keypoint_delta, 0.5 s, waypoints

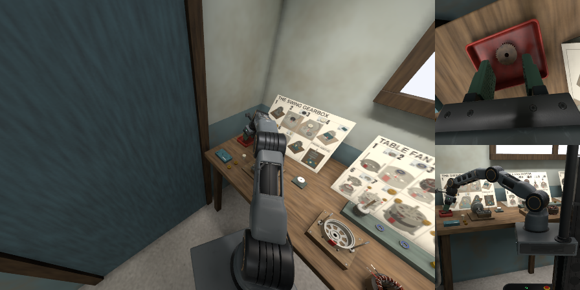R 202 599 741, -16 94 30, 88 0 47, 42. Base. Camera 650, 0 68 74, 100 0 0

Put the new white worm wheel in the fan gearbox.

R531427446508504497520501492 B500500500
